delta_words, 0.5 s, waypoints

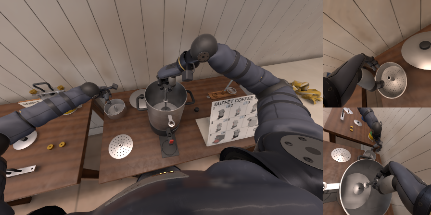R 19 358 339, 1 100 0, -94 1 35, 0, tips 15 37 124, 16 57 125, 7 45 63, -10 43 56, -22 42 51. L -338 548 436, 0 100 0, 33 0 -94, 42, tips 15 -18 125, 24 -76 125, 6 -75 125, -10 -41 66, -21 -39 60. Base. Camera 1430, 0 83 56, 100 0 0

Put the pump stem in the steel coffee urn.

R right 1 down 29 tipaway 0t500510497i501492497m500500500r500500500l501500500 L right 0 close 1t500500500i500500500m500500500r500500500l500500499
